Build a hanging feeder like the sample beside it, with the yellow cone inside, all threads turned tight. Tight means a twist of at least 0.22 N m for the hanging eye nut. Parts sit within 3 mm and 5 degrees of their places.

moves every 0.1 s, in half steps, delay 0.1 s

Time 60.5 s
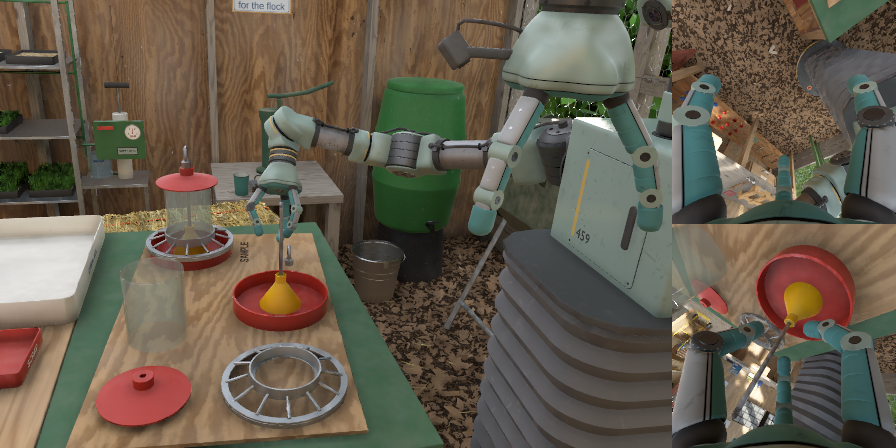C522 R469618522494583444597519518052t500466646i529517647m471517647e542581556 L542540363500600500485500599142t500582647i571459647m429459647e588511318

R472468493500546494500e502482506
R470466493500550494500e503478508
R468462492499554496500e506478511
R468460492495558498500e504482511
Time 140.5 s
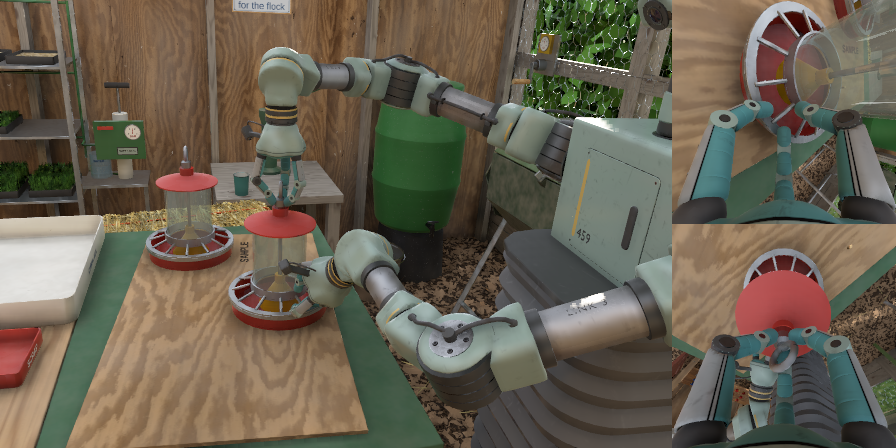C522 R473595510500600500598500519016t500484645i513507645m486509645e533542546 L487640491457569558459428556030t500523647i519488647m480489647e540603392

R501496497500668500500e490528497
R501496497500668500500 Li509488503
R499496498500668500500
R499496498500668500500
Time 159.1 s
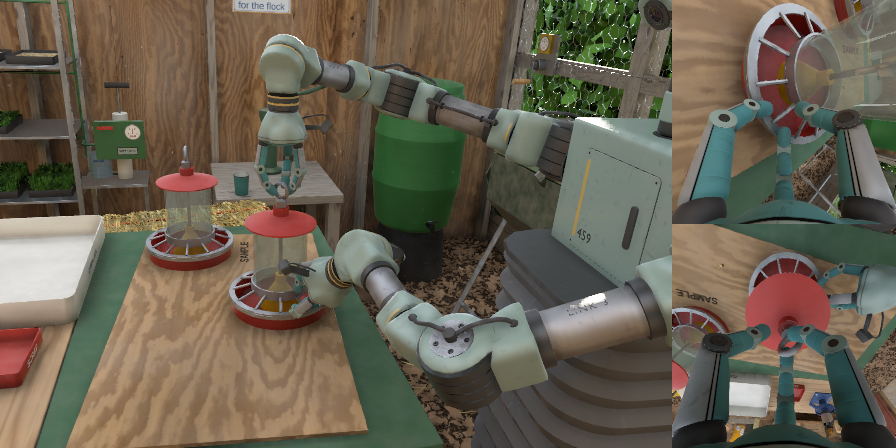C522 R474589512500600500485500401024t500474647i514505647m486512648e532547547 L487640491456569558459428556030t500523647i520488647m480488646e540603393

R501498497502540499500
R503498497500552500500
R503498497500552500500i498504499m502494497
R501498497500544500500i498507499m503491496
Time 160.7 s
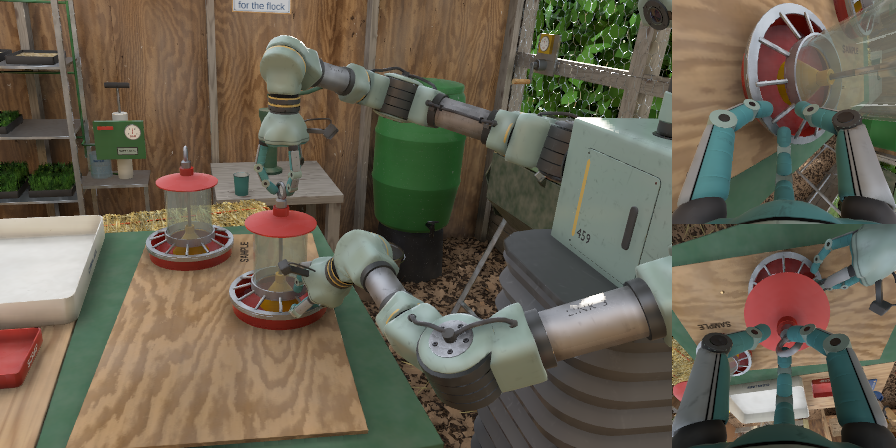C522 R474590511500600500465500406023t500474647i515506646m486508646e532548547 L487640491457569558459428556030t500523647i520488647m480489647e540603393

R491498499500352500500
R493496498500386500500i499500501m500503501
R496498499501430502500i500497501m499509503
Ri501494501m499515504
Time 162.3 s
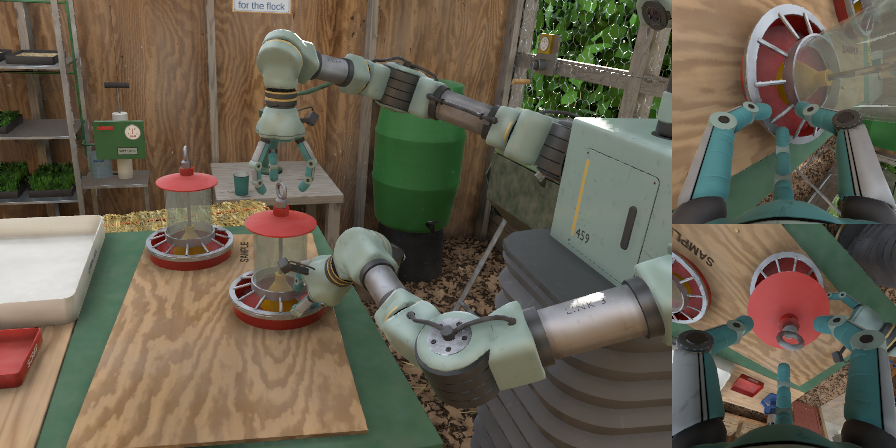C522 R473585512499600500533500406078t500453647i541523647m459523647e533542546 L487638491457570557458429556035t500523647i518481647m480481648e539601392

R582426486 L529420462i501503500m495484500
R611444485 L541414452i502507500m501503499
R626460484 L547418446i501507499m504517498
R630470485 L547422441i500505499m505519498
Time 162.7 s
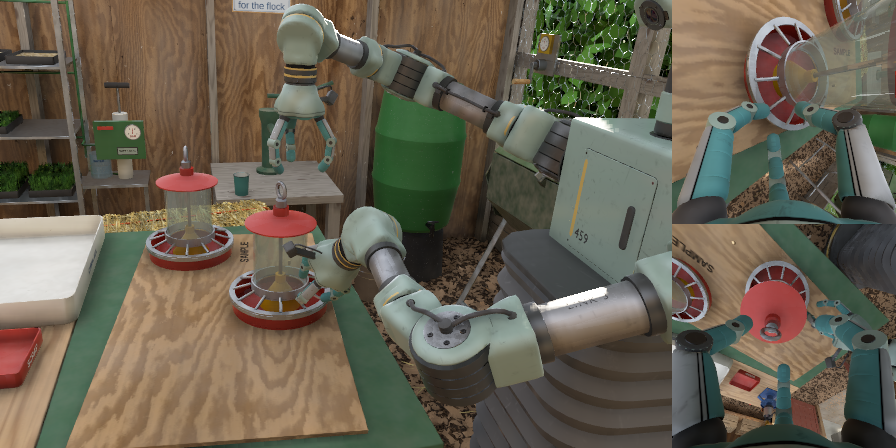C522 R486575510499600500533500406080t500452647i541524647m459524647e539537552 L491627485457570557458429556039t500523647i520486647m476475649e536595385

R629474483 L549424439m504513498
R625476482 L545428440m502506499
R617478483 L542434445
R595482486 L536446456
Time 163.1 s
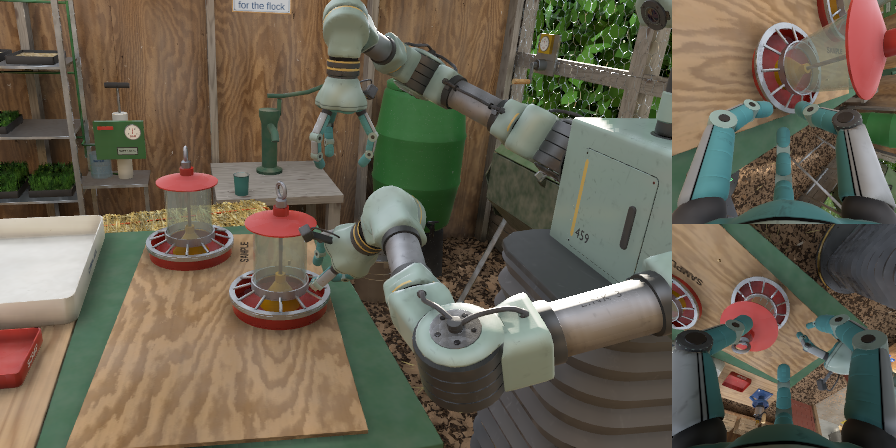C522 R505571507499600500533500406080t500452647i541524647m459524647e546537559 L498616476457570557458429556031t500523647i520488647m480488647e535589375

R571486490 L527460467
R545490495 L518474479
hold
hold
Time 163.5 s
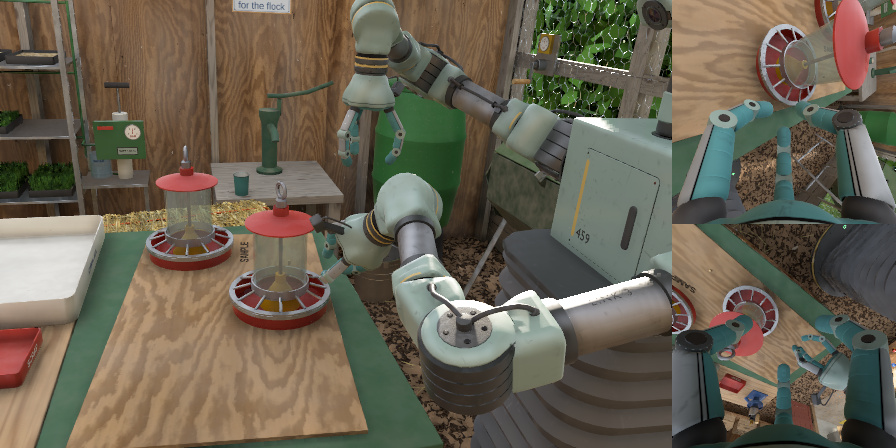C522 R513570506499600500533500406080t500452647i541524647m459524647e548537561 L501611472457570557458429556030t500523647i520488647m480488647e535586371

hold
hold
hold
hold
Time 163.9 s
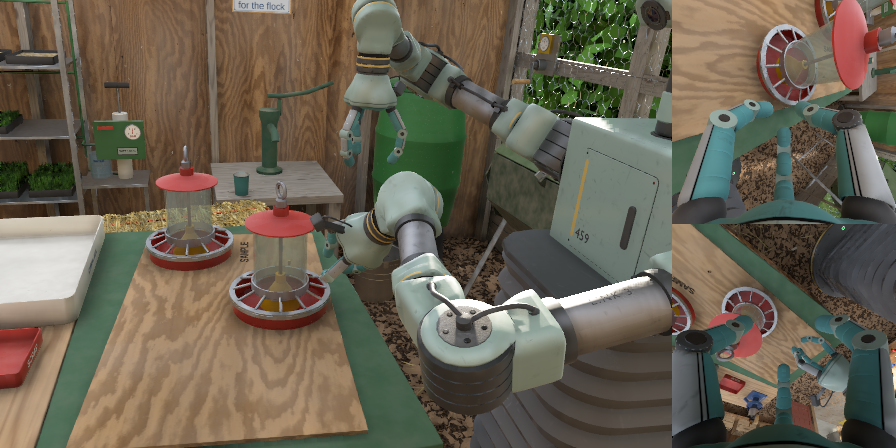C522 R514570506499600500533500406080t500452647i541524647m459524647e549537561 L501611472457570557458429557030t500523647i520488647m480488647e535586371

R505496496
hold
hold
hold
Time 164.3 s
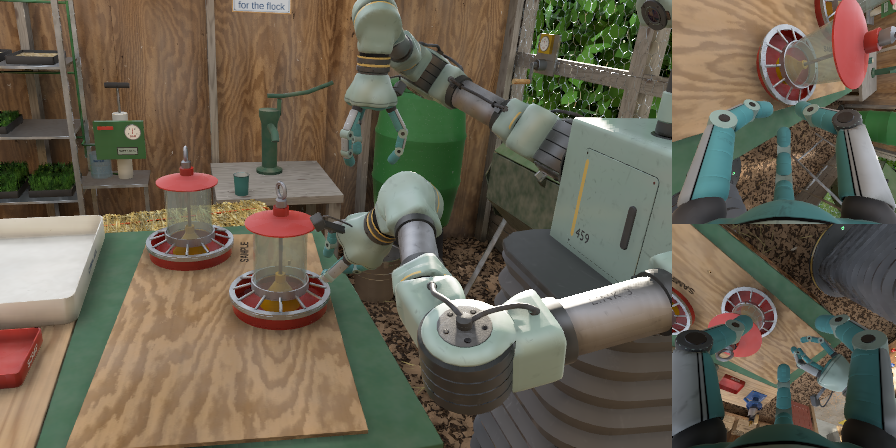C522 R514570506499600500533500406080t500452647i541524647m459524647e548537561 L501611472457570557458429557030t500523647i520488647m480488647e535586371

hold
hold
hold
R503498497
done
